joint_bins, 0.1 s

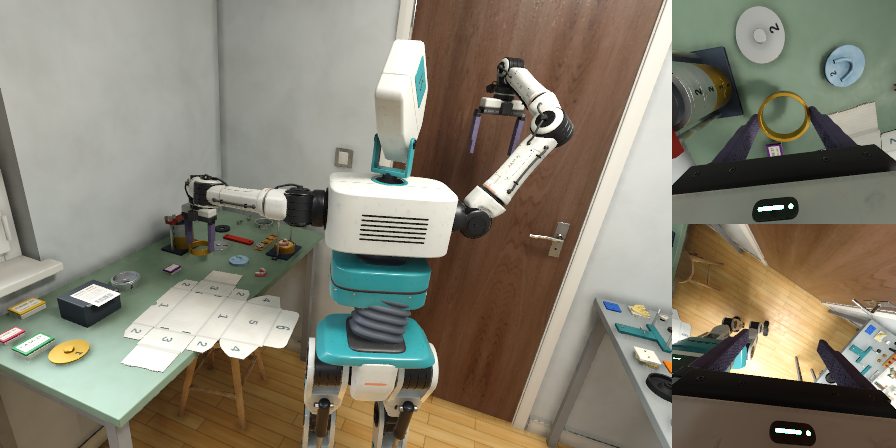R joints 0 146 20 73 -35 115 -172, 331 -384 1358, 0 0 -100, 0 -100 0, 128. L joints 80 68 -93 49 95 -79 -42, 457 636 872, 0 1 -100, -39 -92 -1, 91. Torso joints 388. Base. Camera -926 209 1566, 92 -7 -38, -4 -100 9

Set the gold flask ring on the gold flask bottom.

128 128 128 128 128 128 128 255 139 126 118 138 129 126 140 170 128 128 128 128
